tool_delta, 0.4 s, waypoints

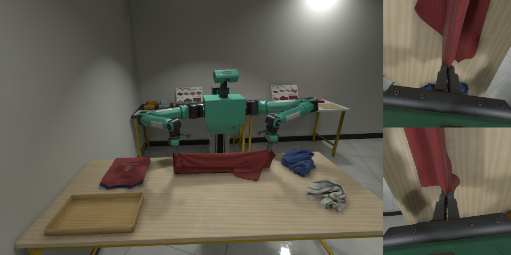R -121 624 1197, 0 100 9, 3 9 -100, 4. L 492 624 1215, 1 100 9, -3 -9 100, 4. Base. Camera 797, -1 35 94, 100 3 0

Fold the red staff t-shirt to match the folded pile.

R499541535506500500496 L501459535494500500496 B500500500
